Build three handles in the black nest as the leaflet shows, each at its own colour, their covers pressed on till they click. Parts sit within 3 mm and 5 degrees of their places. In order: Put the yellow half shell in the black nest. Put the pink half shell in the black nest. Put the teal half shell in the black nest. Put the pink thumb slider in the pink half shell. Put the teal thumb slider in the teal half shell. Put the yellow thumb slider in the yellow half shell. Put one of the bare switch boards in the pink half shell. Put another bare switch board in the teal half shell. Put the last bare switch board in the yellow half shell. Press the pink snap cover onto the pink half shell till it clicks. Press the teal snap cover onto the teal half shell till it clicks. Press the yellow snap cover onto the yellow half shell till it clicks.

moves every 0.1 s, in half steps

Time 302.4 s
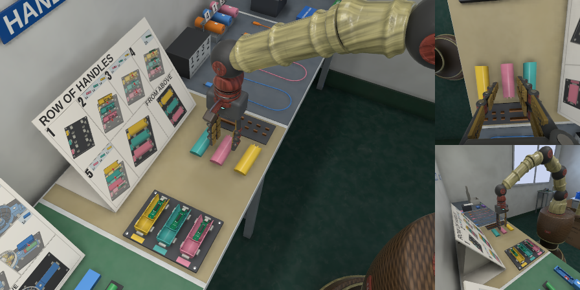C552 R507704415500600500412500547046e581579365

R498538500
R500530500
R503516496
R503502496502500502500
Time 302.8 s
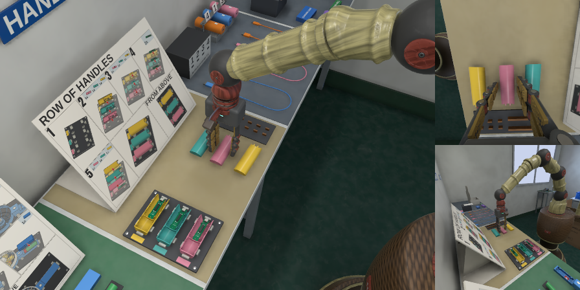C552 R506711415500600499411501545046e579582367

hold
R502496498500500500484
hold
hold
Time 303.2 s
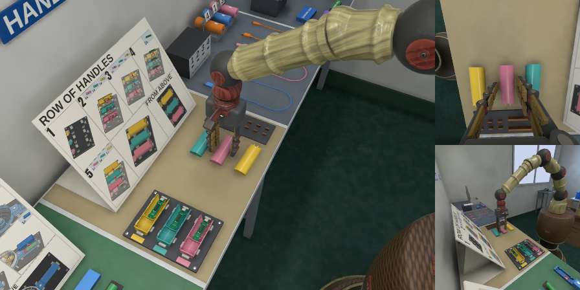C552 R506711415500600499411500545046e579582367

hold
hold
hold
hold
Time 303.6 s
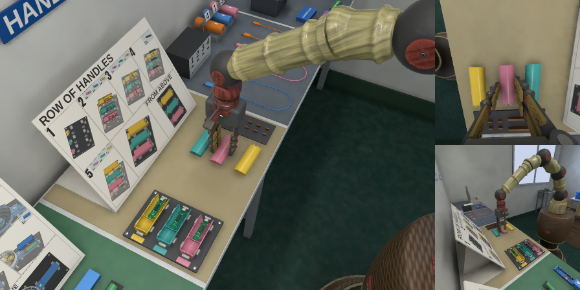C552 R506711415500600499411500545035e579582366

hold
hold
R502496498500500500494
hold
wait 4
